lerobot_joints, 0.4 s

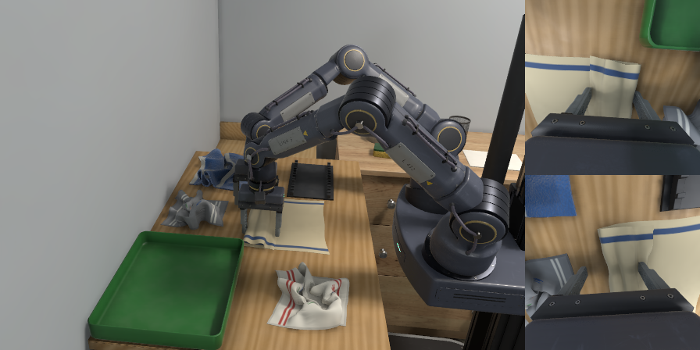R joints -11 57 13 70 -33 64 -54, 569 -49 27, 0 0 -100, -100 1 0, 95. L joints -13 52 4 81 -27 57 -57, 537 73 16, -1 0 -100, 100 -1 -1, 76. Torso joints 485. Base. Camera 418 1105 706, 10 -88 -46, -99 -13 2
{"right_j1.pos": -10.8, "right_j2.pos": 57.0, "right_j3.pos": 12.5, "right_j4.pos": 70.5, "right_j5.pos": -33.3, "right_j6.pos": 64.0, "right_j7.pos": -53.7, "right_grip.pos": 86, "left_j1.pos": -13.4, "left_j2.pos": 51.8, "left_j3.pos": 4.1, "left_j4.pos": 81.0, "left_j5.pos": -27.3, "left_j6.pos": 56.5, "left_j7.pos": -57.3, "left_grip.pos": 69, "t1.pos": 485.3, "forward.pos": 0.0, "left.pos": 0.0, "turn_left.pos": 0.0}

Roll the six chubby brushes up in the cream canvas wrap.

{"right_j1.pos": -10.7, "right_j2.pos": 56.6, "right_j3.pos": 12.4, "right_j4.pos": 72.0, "right_j5.pos": -33.4, "right_j6.pos": 63.1, "right_j7.pos": -53.2, "right_grip.pos": 86, "left_j1.pos": -13.4, "left_j2.pos": 51.8, "left_j3.pos": 4.2, "left_j4.pos": 81.0, "left_j5.pos": -27.3, "left_j6.pos": 56.6, "left_j7.pos": -57.4, "left_grip.pos": 69, "t1.pos": 485.3, "forward.pos": 0.0, "left.pos": 0.1, "turn_left.pos": 0.0}
